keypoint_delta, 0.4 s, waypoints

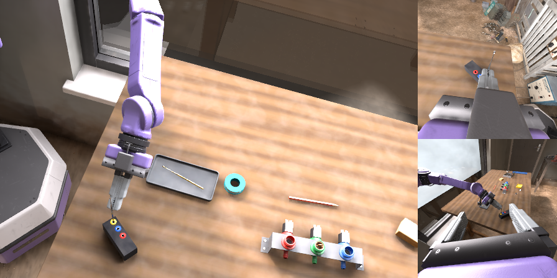R -371 772 480, 94 31 17, 22 -14 -97, 94. L -94 1001 450, -23 53 -82, -96 0 28, 2. Camera 1102, 9 84 53, 99 -11 0

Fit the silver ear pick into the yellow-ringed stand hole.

R500500500 L500512500504500498495500501
